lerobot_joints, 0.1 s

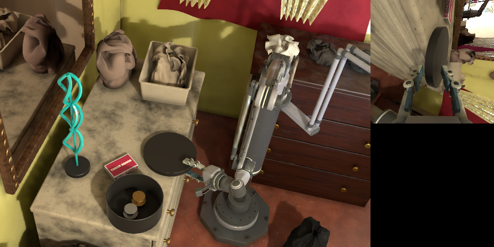R joints -35 74 164 -66 112 10, 431 60 19, 17 -91 -38, 6 -38 92, 43. Camera 1225 914 1466, -46 -52 -72, -81 58 9
{"j1.pos": -35.1, "j2.pos": 73.8, "j3.pos": 164.2, "j4.pos": -65.5, "j5.pos": 112.5, "j6.pos": 10.2, "grip.pos": 41}

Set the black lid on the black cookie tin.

{"j1.pos": -35.0, "j2.pos": 77.8, "j3.pos": 165.3, "j4.pos": -70.5, "j5.pos": 112.9, "j6.pos": 8.4, "grip.pos": 41}
